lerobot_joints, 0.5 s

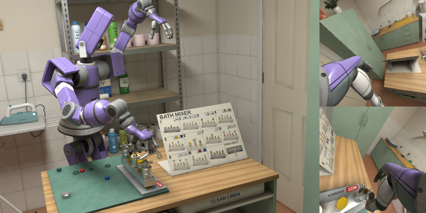R joints 66 33 -24 56 47 -69 -12, 636 -342 174, 0 0 -100, 98 18 0, 20, tips 17 23 106, 17 71 108, 6 44 73, -10 40 65. L joints 15 133 35 96 125 -82 28, 348 279 616, 0 0 -100, -100 0 0, 96, tips 15 12 123, 21 -106 124, 4 -106 125, -13 -107 122. Torso joints 528. Base. Camera 1436 -1414 704, -54 81 -24, 84 54 -7
{"right_j1.pos": 66.3, "right_j2.pos": 32.9, "right_j3.pos": -24.1, "right_j4.pos": 56.1, "right_j5.pos": 47.1, "right_j6.pos": -69.1, "right_j7.pos": -12.1, "right_grip.pos": 21, "right_thumb_x.pos": 16.7, "right_thumb_y.pos": 22.6, "right_thumb_z.pos": 106.5, "right_index_x.pos": 16.7, "right_index_y.pos": 71.2, "right_index_z.pos": 108.1, "right_middle_x.pos": 6.4, "right_middle_y.pos": 43.5, "right_middle_z.pos": 73.4, "right_ring_x.pos": -9.8, "right_ring_y.pos": 39.8, "right_ring_z.pos": 65.4, "left_j1.pos": 15.2, "left_j2.pos": 133.3, "left_j3.pos": 35.2, "left_j4.pos": 95.6, "left_j5.pos": 125.2, "left_j6.pos": -82.3, "left_j7.pos": 28.0, "left_grip.pos": 100, "left_thumb_x.pos": 15.0, "left_thumb_y.pos": 12.0, "left_thumb_z.pos": 123.1, "left_index_x.pos": 21.1, "left_index_y.pos": -105.7, "left_index_z.pos": 124.2, "left_middle_x.pos": 4.0, "left_middle_y.pos": -106.2, "left_middle_z.pos": 125.3, "left_ring_x.pos": -12.6, "left_ring_y.pos": -106.9, "left_ring_z.pos": 121.5, "t1.pos": 527.9, "forward.pos": 0.0, "left.pos": 0.0, "turn_left.pos": 0.0}

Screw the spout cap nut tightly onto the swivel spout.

{"right_j1.pos": 67.8, "right_j2.pos": 33.2, "right_j3.pos": -24.0, "right_j4.pos": 57.0, "right_j5.pos": 47.1, "right_j6.pos": -71.3, "right_j7.pos": -11.5, "right_grip.pos": 21, "right_thumb_x.pos": 16.8, "right_thumb_y.pos": 22.6, "right_thumb_z.pos": 106.4, "right_index_x.pos": 16.7, "right_index_y.pos": 71.8, "right_index_z.pos": 109.1, "right_middle_x.pos": 6.4, "right_middle_y.pos": 43.6, "right_middle_z.pos": 74.9, "right_ring_x.pos": -9.9, "right_ring_y.pos": 39.8, "right_ring_z.pos": 65.6, "left_j1.pos": 15.2, "left_j2.pos": 133.3, "left_j3.pos": 35.2, "left_j4.pos": 95.6, "left_j5.pos": 125.2, "left_j6.pos": -82.3, "left_j7.pos": 28.0, "left_grip.pos": 100, "left_thumb_x.pos": 15.0, "left_thumb_y.pos": 12.0, "left_thumb_z.pos": 123.1, "left_index_x.pos": 21.1, "left_index_y.pos": -105.7, "left_index_z.pos": 124.2, "left_middle_x.pos": 4.0, "left_middle_y.pos": -106.2, "left_middle_z.pos": 125.3, "left_ring_x.pos": -12.6, "left_ring_y.pos": -106.9, "left_ring_z.pos": 121.5, "t1.pos": 527.9, "forward.pos": 0.1, "left.pos": 0.1, "turn_left.pos": 0.0}
